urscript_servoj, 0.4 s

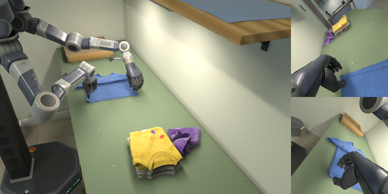R joints 55 58 -99 104 79 -60 -40, 383 -74 835, 0 0 -100, 9 100 0, 36, tips 15 21 124, 21 72 125, 4 72 125, -13 73 121, -27 75 109. L joints -11 67 -32 19 66 -63 -68, 644 -69 835, 2 -6 -100, -24 97 -6, 34, tips 15 -22 124, 21 -71 126, 4 -72 126, -12 -72 122, -28 -74 109. Torso joints 568. Base. Camera 370 -1225 1563, 24 79 -56, 96 -28 1
servoj([0.9617, 1.0112, -1.7195, 1.8143, 1.3845, -1.0520, -0.6957]) # right
rq_move(159) # right
set_thumb([0.015, 0.021, 0.124]) # right
set_index([0.021, 0.072, 0.125]) # right
set_middle([0.004, 0.072, 0.125]) # right
set_ring([-0.013, 0.073, 0.121]) # right
set_little([-0.027, 0.075, 0.109]) # right
servoj([-0.1852, 1.1694, -0.5514, 0.3270, 1.1536, -1.0956, -1.1787]) # left
rq_move(165) # left
set_thumb([0.015, -0.022, 0.124]) # left
set_index([0.021, -0.071, 0.126]) # left
set_middle([0.004, -0.072, 0.126]) # left
set_ring([-0.012, -0.072, 0.122]) # left
set_little([-0.028, -0.074, 0.109]) # left
set_torso([0.568])
set_base([0.000, 0.000, 0.0000])

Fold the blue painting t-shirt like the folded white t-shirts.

servoj([0.9781, 0.9768, -1.7612, 1.7412, 1.4132, -1.0133, -0.8183]) # right
set_middle([0.004, 0.073, 0.125]) # right
servoj([-0.1794, 1.0841, -0.5940, 0.4323, 1.0630, -0.9734, -0.9740]) # left
rq_move(164) # left
set_torso([0.567])
set_base([0.000, 0.000, 0.0003])
